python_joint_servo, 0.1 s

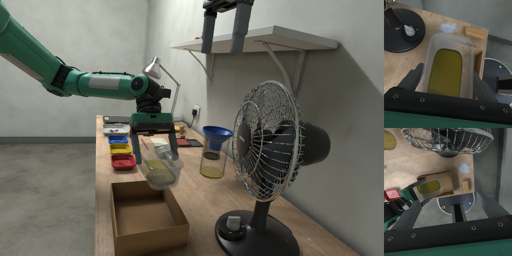R joints 108 14 -92 86 -72 93 -107, 577 22 449, 0 0 -100, 0 -100 0, 110. L joints 37 51 -52 114 83 -62 -39, 509 149 169, 8 -64 -76, -99 -11 -1, 90. Torso joints 749. Camera 359 -389 400, 39 89 -25, 92 -37 12
right.servo_j([1.891, 0.239, -1.611, 1.504, -1.265, 1.627, -1.874])
right.gripper.move(0.110)
left.servo_j([0.646, 0.898, -0.909, 1.986, 1.440, -1.076, -0.676])
left.gripper.move(0.090)
torso.move(0.749)

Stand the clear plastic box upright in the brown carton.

left.servo_j([0.614, 0.866, -0.934, 1.979, 1.449, -1.061, -0.747])
left.gripper.move(0.080)
